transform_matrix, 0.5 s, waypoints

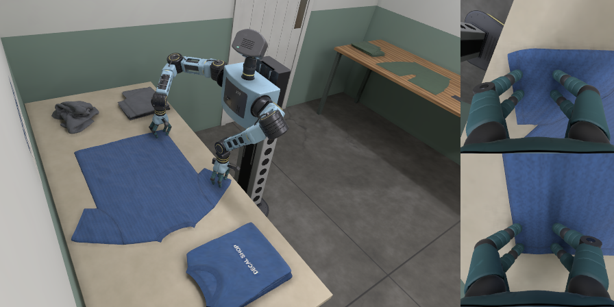R 424 -243 16, 0 0 -100, 100 2 0, 45, tips 19 -30 131, 19 30 131, -19 30 131, -19 -30 131. L 316 232 16, 0 0 -100, 84 54 0, 44, tips 19 31 131, 19 -30 131, -19 -30 131, -19 30 131. Base. Camera 1003 1153 1148, -48 -60 -64, -84 54 12
right matrix: -0.020 1.000 0.003 0.424 1.000 0.020 -0.003 -0.243 -0.003 0.003 -1.000 0.016; gripper: 0.045; thumb: 0.019 -0.030 0.131; index: 0.019 0.030 0.131; middle: -0.019 0.030 0.131; ring: -0.019 -0.030 0.131
left matrix: -0.542 0.841 0.000 0.316 0.841 0.542 -0.001 0.232 -0.001 0.000 -1.000 0.016; gripper: 0.044; thumb: 0.019 0.031 0.131; index: 0.019 -0.030 0.131; middle: -0.019 -0.030 0.131; ring: -0.019 0.030 0.131
base: 0.000 0.000 0.000

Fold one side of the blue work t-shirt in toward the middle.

right matrix: -0.021 1.000 0.002 0.429 1.000 0.021 -0.003 -0.243 -0.003 0.002 -1.000 0.014; gripper: 0.000; thumb: 0.019 -0.004 0.122; index: 0.019 -0.009 0.115; middle: -0.019 -0.009 0.115; ring: -0.019 0.010 0.115
left matrix: -0.541 0.841 0.001 0.320 0.841 0.541 -0.001 0.235 -0.001 0.000 -1.000 0.015; gripper: 0.000; thumb: 0.019 0.004 0.122; index: 0.019 0.009 0.115; middle: -0.019 0.009 0.115; ring: -0.019 -0.008 0.115
